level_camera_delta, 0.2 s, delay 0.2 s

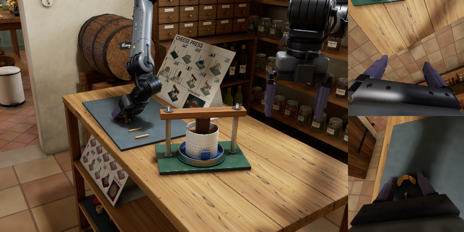R -195 546 1261, -55 70 45, 73 13 67, 59. L 259 289 693, 0 100 0, 99 0 -14, 94. Base. Camera 1399, 1 40 92, 100 -1 0

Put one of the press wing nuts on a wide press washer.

R499500500500500501477 L500500500 B500500500
